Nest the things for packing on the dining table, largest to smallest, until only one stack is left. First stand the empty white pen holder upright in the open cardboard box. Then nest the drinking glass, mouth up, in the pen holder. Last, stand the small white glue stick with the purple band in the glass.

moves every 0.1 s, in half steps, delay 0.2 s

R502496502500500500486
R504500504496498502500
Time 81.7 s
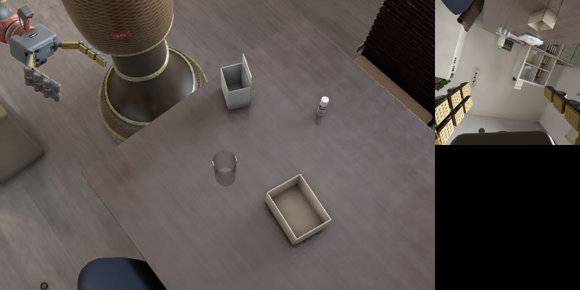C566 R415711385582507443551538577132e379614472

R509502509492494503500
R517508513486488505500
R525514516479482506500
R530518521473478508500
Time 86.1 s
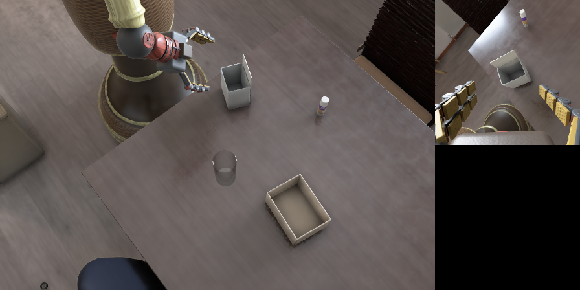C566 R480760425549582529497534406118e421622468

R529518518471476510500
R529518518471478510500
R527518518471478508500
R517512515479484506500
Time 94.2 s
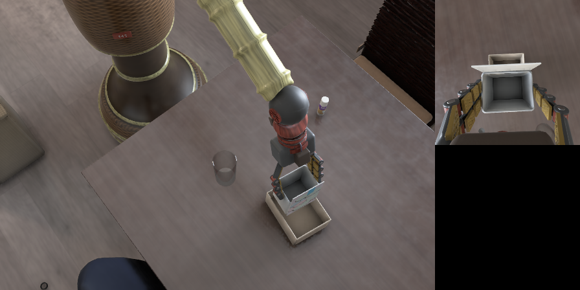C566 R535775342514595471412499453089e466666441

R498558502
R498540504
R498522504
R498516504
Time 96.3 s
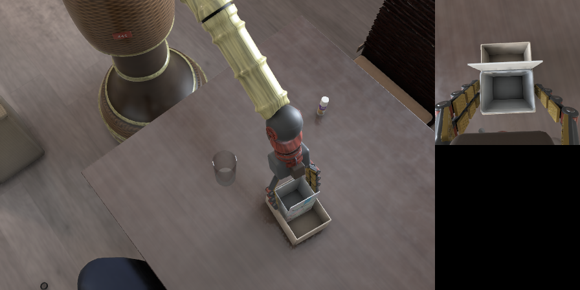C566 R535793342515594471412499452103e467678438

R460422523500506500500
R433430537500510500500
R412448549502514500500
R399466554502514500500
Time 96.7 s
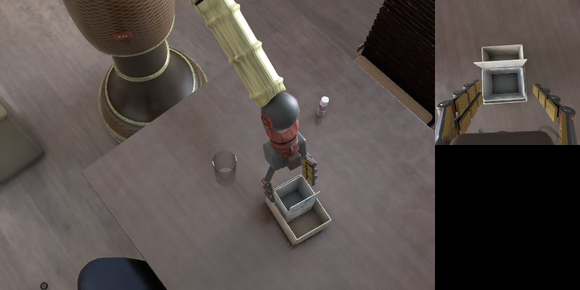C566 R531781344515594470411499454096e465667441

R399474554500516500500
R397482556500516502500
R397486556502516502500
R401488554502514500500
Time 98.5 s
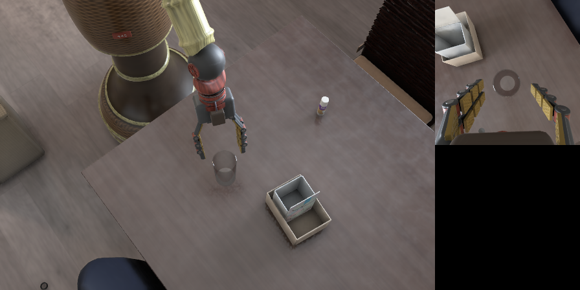C566 R488772367508594467403500475091e443633456

R502514498
R504530494500502498500
R505544492
R505542486500500500465
R503536488500500500500
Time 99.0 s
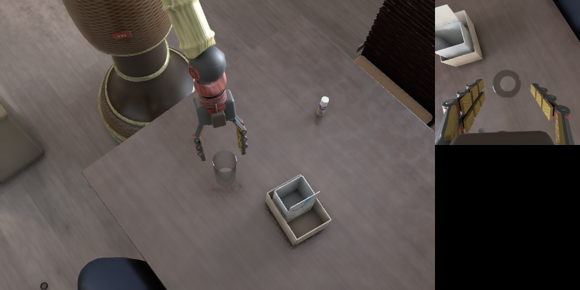C566 R489777367508594467403500476091e445637453

R501524492
R498510498
hold
hold
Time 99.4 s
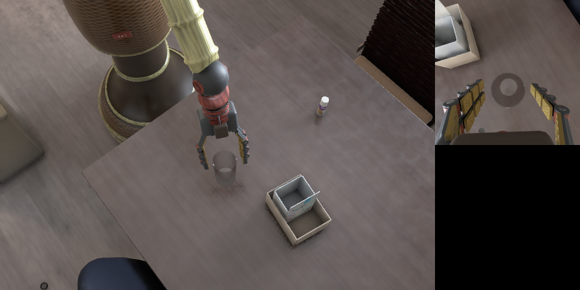C566 R490784364508594467403500476085e446642450

hold
hold
hold
hold
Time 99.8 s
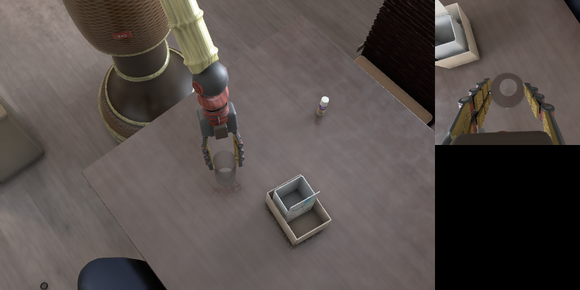C566 R490784364508594467403500476063e446642450

R498496500500500500490
R500498500
hold
R498498502
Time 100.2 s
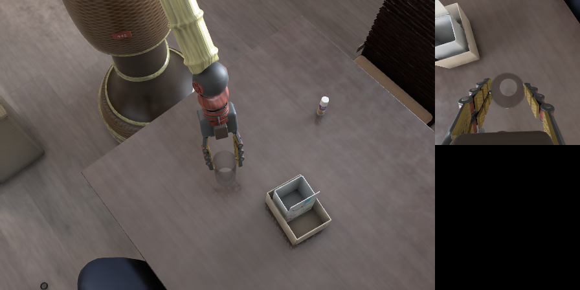C566 R490784364508594467403500476063e446642450

hold
hold
hold
hold
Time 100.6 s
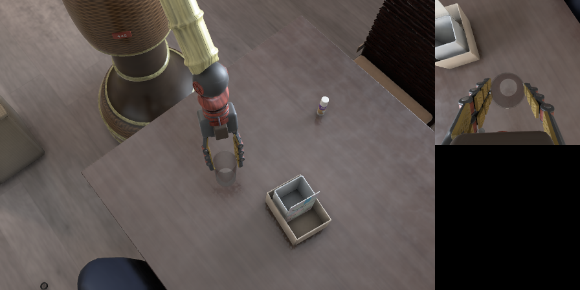C566 R490784364508594467403500476063e446642450

R498482502
R500462500500498500500
R512432495500494500500
R525414492500490500500
R537402485498486500500
R546400478498484498500
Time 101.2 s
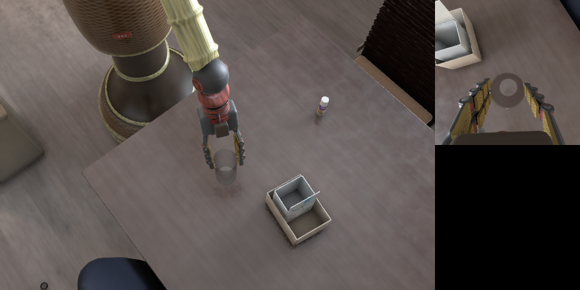C566 R491779363508594468403500475063e445639452

R552406474500480498500
R561414471500478500500
R573430466500474500500
R583446461498470500500
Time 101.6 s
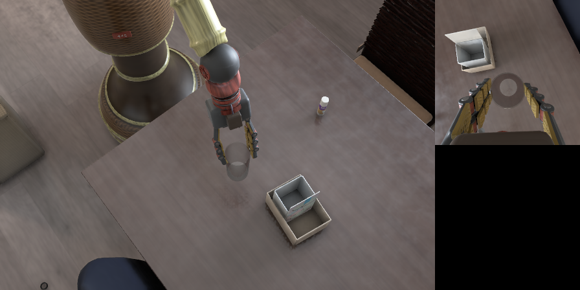C566 R500760359512594469407500464063e445633455

R590470457498466498500
R592486455498464498500
R588500459498466498500
R579504464498470498500
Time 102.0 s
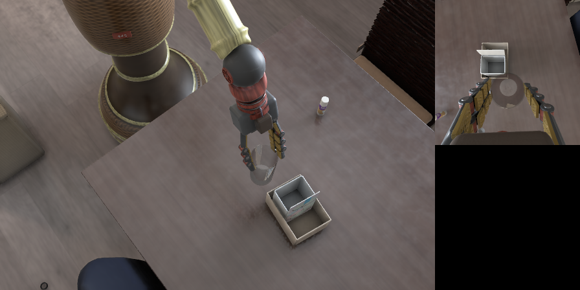C566 R516750351518594472416500446063e451638451

R560506475498478498500
R537502483498484498500
R515498493
R502494498
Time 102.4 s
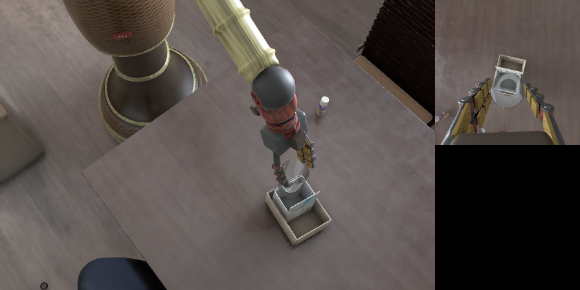C566 R533751343523595477429500429063e458653443

hold
hold
hold
R498506500
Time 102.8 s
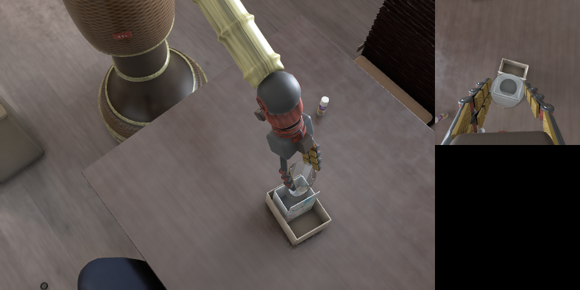C566 R535752342525594477432500427063e460656441

R496516498
R496524500
R496526502
R498528504
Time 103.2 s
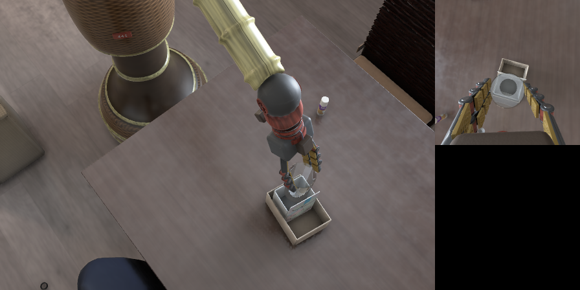C566 R535754341524594478432500427063e460658441

R498534504
R498542502
R496550502
R496554504
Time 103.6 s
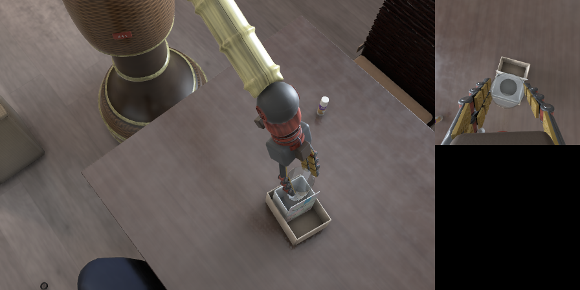C566 R536761341525594477432500427063e461661440

R496550502
R496546504
R498536502
R498526504
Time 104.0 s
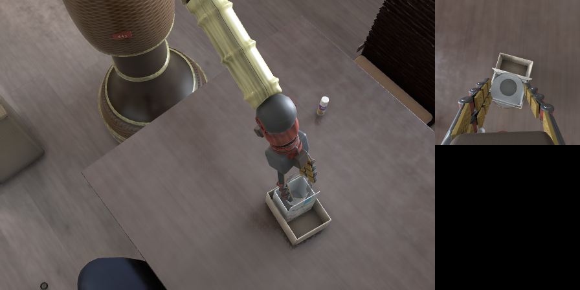C566 R535772341524594478432501427063e462667438

R498520504
R498518502
R498516502
hold
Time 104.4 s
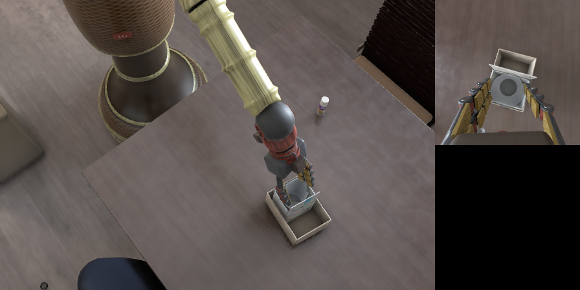C566 R535780341525594478432500427063e462671437

R496500504
R496496504
hold
hold
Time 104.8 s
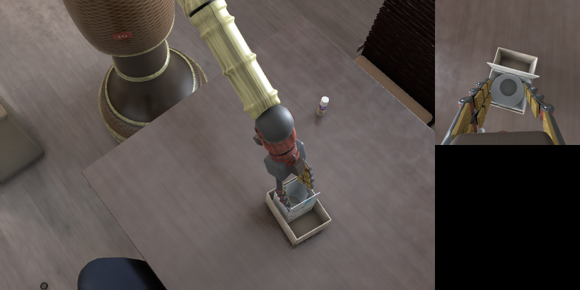C566 R535783341525594477432500427063e463673437

hold
R498496504500498500513
hold
hold
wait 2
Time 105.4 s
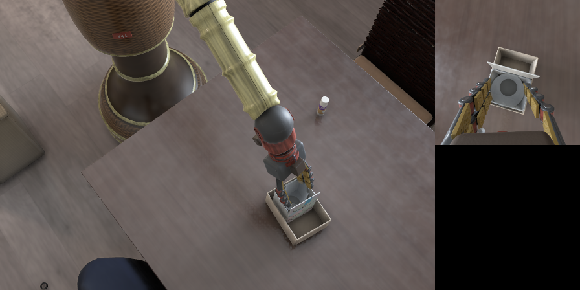C566 R535783341525594478432501426063e463673437

hold
R496496502
hold
hold
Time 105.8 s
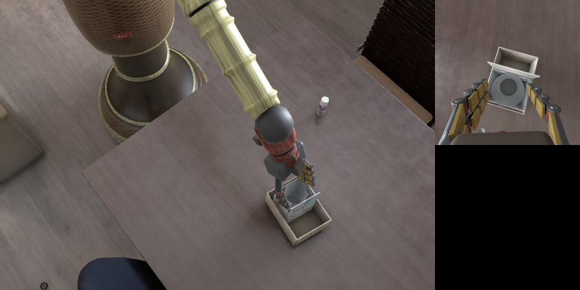C566 R535783341525594478432501426076e463673437

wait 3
R498494504
hold
R496494504
hold
hold
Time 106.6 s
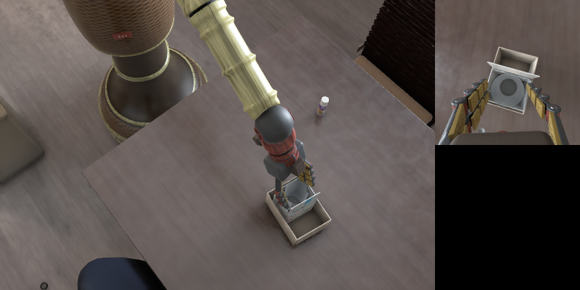C566 R535783341525594478432501426076e463673437

hold
R498478506
R501460514500500500470
R511448543500498500500
R520454576500496500500
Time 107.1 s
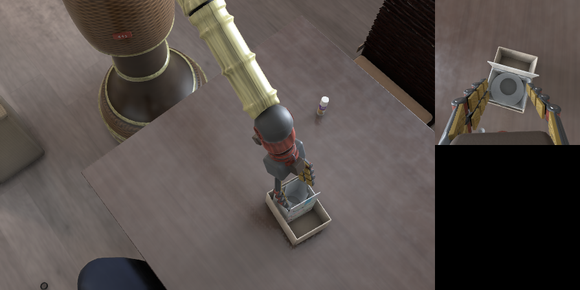C566 R535781341525594478432501426076e462672437

R530464601500494500500
R533470611500494500500
R535480613502494500500
R533486611502494500500
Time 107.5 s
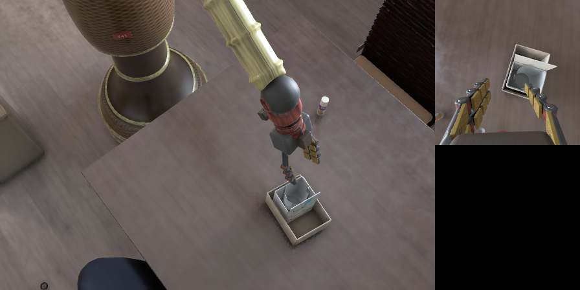C566 R541772359526594478435500424062e464656448

R533490611502492500500
R533492613500492500500
R535494615500494500500
R535498615500494500500
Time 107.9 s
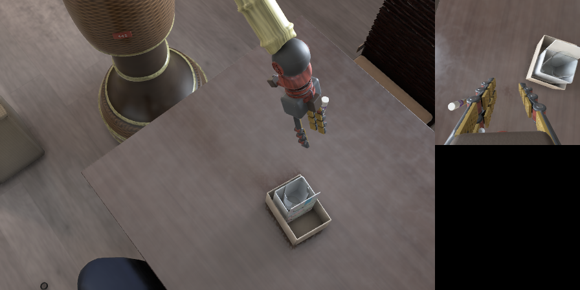C566 R548771379527594479438500422046e466648456

R535506613502492500500
R533518609502492500500
R528534599502494500500
R523546586500496500500
